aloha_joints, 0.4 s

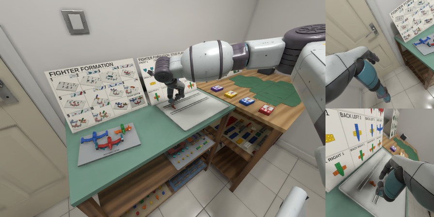R joints 150 61 -122 109 67 -98 125, 720 -451 56, -1 0 -100, 18 -98 0, 0, tips 24 44 133, 27 73 136, 8 54 93. L joints 118 86 -52 137 82 -87 51, 541 346 244, 0 0 -100, -100 0 0, 119, tips 22 14 152, 30 -130 154, 6 -130 154. Torso joints 283. Base. Head -34 36. Camera 250 -48 449, 68 -45 -58, -55 -83 0
[2.055, 1.495, -0.913, 2.399, 1.439, -1.522, 0.889, 1.00, 0.022, 0.014, 0.152, 0.030, -0.130, 0.154, 0.006, -0.130, 0.154, 2.611, 1.058, -2.123, 1.895, 1.174, -1.710, 2.183, 0.00, 0.024, 0.044, 0.133, 0.027, 0.073, 0.136, 0.008, 0.054, 0.093, 0.283, 0.000, 0.000, 0.000, -0.587, 0.623]

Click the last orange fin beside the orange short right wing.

[2.053, 1.495, -0.914, 2.400, 1.437, -1.521, 0.889, 1.00, 0.022, 0.014, 0.152, 0.030, -0.130, 0.154, 0.006, -0.130, 0.154, 2.560, 1.189, -2.030, 1.981, 1.009, -1.519, 1.765, 0.00, 0.024, 0.044, 0.133, 0.027, 0.072, 0.136, 0.008, 0.054, 0.093, 0.284, 0.000, 0.000, 0.000, -0.585, 0.624]
